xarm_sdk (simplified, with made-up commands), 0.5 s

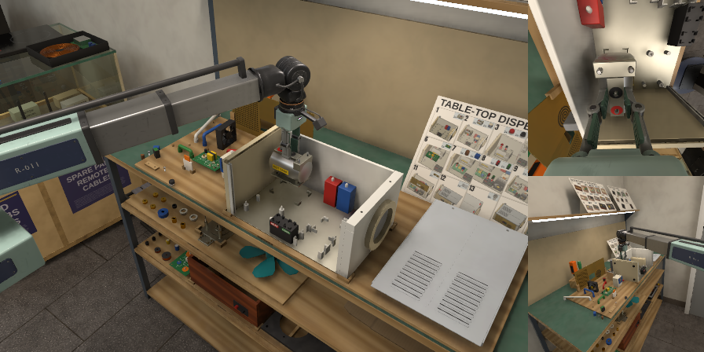R 778 -338 168, 0 0 -100, -100 0 0, 25. Base. Camera -33 -926 829, 61 52 -60, 63 -77 -2
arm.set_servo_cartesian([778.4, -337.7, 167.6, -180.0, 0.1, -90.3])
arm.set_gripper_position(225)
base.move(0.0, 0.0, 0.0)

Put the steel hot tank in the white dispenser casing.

arm.set_servo_cartesian([777.6, -337.6, 124.9, -180.0, 0.1, -90.3])
arm.set_gripper_position(122)
base.move(-0.2, 0.0, 0.0)
